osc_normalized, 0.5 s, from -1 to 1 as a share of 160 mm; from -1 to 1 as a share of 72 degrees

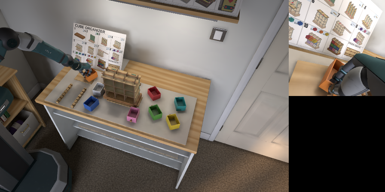R 276 622 75, -13 1 -99, 51 86 -6, 0, tips 15 39 124, 21 52 126, 4 54 125. Base. Camera 985 -254 1108, -19 62 -76, 94 33 3

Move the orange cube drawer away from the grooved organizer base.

[0.000, 0.004, -0.039, 0.000, 0.000, 0.000, 1.00, 0.000, 0.000, 0.000, 0.002, -0.007, -0.004, 0.003, 0.008, 0.004, 0.000, 0.000, 0.000]
